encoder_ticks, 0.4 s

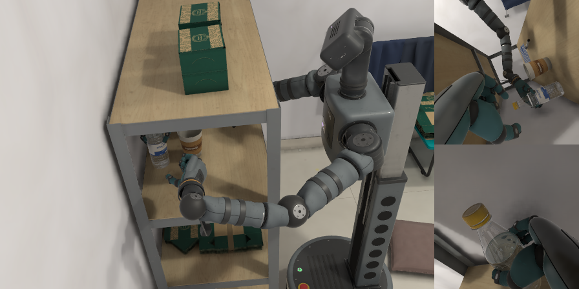R joints 61 25 -32 60 77 -47 39, 672 -94 131, 17 88 -44, 98 -19 0, 53, tips 15 13 124, 21 80 125, 4 83 125, -12 82 122, -28 78 109. L joints 76 36 -35 47 125 -94 -145, 576 163 216, 65 -69 -31, 72 70 -3, 31, tips 15 -15 125, 15 -78 126, 7 -43 74, -10 -40 66, -21 -39 59. Torso joints 664. Camera 439 1041 1030, 2 -77 -64, -100 5 -8
2743,2337,1685,2732,2927,1509,2487,53,15,13,124,21,80,125,4,83,125,-12,82,122,-28,78,109,2916,2460,1647,2580,3465,981,398,31,15,-15,125,15,-78,126,7,-43,74,-10,-40,66,-21,-39,59,664

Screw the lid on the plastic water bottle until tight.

2746,2331,1703,2680,2965,1502,2415,38,17,38,119,21,67,123,4,74,123,-12,77,121,-27,78,109,2916,2460,1647,2581,3465,981,398,30,15,-15,125,15,-78,126,7,-43,74,-10,-40,66,-21,-39,59,664
